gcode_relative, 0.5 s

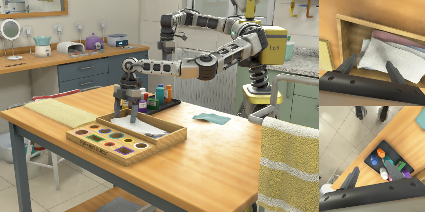R 429 25 183, 0 1 -100, -31 95 1, 75. L 579 440 51, 11 14 -98, -78 63 0, 85. Base. Camera 365 1830 553, 5 -95 -31, -100 -6 1

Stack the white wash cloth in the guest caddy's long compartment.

T2 G91 G1 X-9.2 Y2.5 Z46.2 A-0.4 B0.5 C0.0 S75.8
